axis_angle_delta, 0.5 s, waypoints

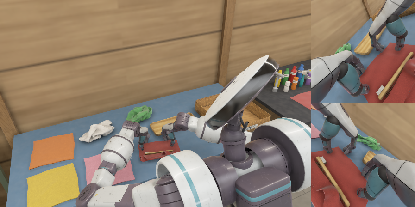R 755 -78 822, 0 0 -100, 99 13 0, 45, tips 21 25 153, 30 91 154, 6 91 155. L 798 81 824, 2 -2 -100, -81 59 -2, 45, tips 22 -25 154, 30 -91 155, 6 -91 155. Base. Camera -342 420 1898, 78 -30 -55, -38 -92 -4

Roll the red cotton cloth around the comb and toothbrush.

right position: 0.0 0.0 -0.4; rotation: 0.18 0.98 0.02 0.1; gripper: 4.5; thumb: 0.0 0.0 0.0; index: 0.0 0.0 0.0; middle: 0.0 0.0 0.0
left position: 0.0 0.0 -0.7; gripper: 4.6; thumb: 0.0 0.0 0.0; index: 0.0 0.0 0.0; middle: 0.0 0.0 0.0
